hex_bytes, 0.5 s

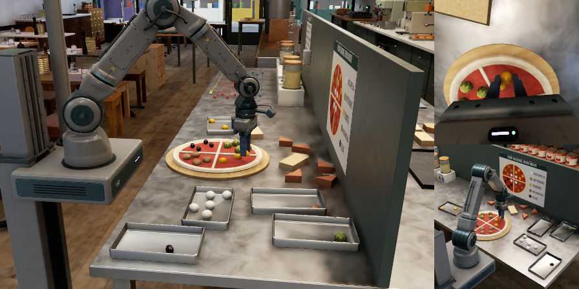R 96 506 1353, 0 100 1, -38 1 -92, 26. Base. Camera 564, 0 34 94, 100 0 0

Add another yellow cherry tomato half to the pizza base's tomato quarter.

8118118EF800800800C7A800800800
